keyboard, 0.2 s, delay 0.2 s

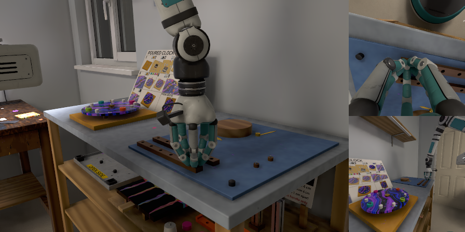R 34 258 624, 0 100 0, 6 0 100, 11, tips 0 -12 148, 12 -4 148, 8 11 148, -8 11 149, -13 -4 148. Base. Camera 295, -1 24 97, 100 4 0

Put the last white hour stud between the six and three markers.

> a1 r9 w1 x11 thumb 0 2 -1 index -2 1 -1 middle -1 -2 -2 ring 1 -1 -1 little 2 0 -1
